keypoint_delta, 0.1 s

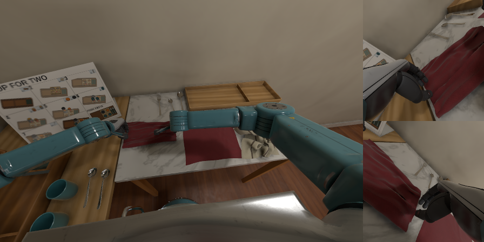R -35 522 352, 0 100 -1, -13 1 99, 15, tips 15 32 124, 21 62 125, 4 62 125. L -283 522 319, 0 100 0, 13 0 -99, 23, tips 15 -28 124, 21 -66 125, 4 -66 125. Base. Camera 1401, 0 79 61, 100 0 0

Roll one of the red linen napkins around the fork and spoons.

R488497524501499486498501508t500496500i500503500m500505500 L497498528503498488501500502t500503500i500497500m500497500 B500500500
